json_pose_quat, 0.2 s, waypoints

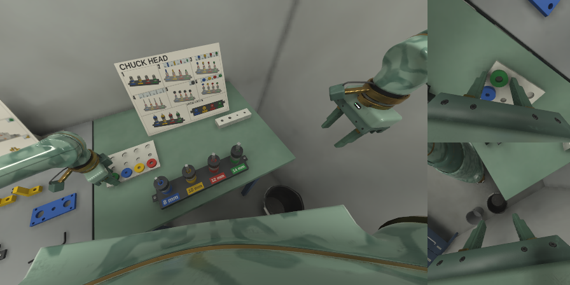R 321 -378 216, 0 0 -100, 100 -1 0, 58. L 350 345 25, 1 0 -100, 78 62 1, 50. Base. Camera 122 -9 541, 54 -7 -84, -12 -99 0
{"right": {"position": [0.321, -0.378, 0.216], "rotation": [0.000, -0.712, -0.702, -0.001], "gripper": 0.058}, "left": {"position": [0.350, 0.345, 0.025], "rotation": [0.003, 0.436, 0.900, 0.002], "gripper": 0.050}, "base": [0.000, 0.000, 0.000]}

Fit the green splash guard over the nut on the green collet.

{"right": {"position": [0.321, -0.377, 0.215], "rotation": [0.001, -0.712, -0.703, 0.000]}, "left": {"rotation": [0.000, 0.442, 0.897, 0.001], "gripper": 0.031}}
